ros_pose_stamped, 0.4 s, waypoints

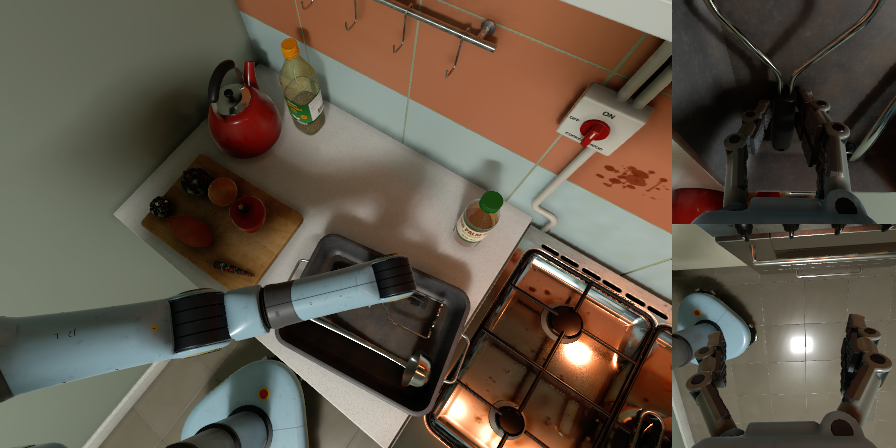R 509 -248 126, 21 23 -95, 70 -72 -2, 104. L 519 355 21, -22 15 -96, -56 -83 1, 25. Camera 519 202 846, -5 36 -93, 99 -13 -10
right_pose: {position: {x: 0.5088, y: -0.2484, z: 0.1258}, orientation: {x: -0.916, y: -0.369, z: -0.144, w: 0.066}}
right_gripper: {position: 0.1040}
left_pose: {position: {x: 0.5187, y: 0.3547, z: 0.0212}, orientation: {x: -0.947, y: 0.293, z: 0.128, w: 0.037}}
left_gripper: {position: 0.0247}

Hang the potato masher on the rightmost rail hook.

right_pose: {position: {x: 0.5082, y: -0.2484, z: 0.1260}, orientation: {x: -0.916, y: -0.369, z: -0.144, w: 0.066}}
left_pose: {position: {x: 0.5251, y: 0.3568, z: 0.0846}, orientation: {x: -0.947, y: 0.293, z: 0.128, w: 0.037}}
left_gripper: {position: 0.0003}
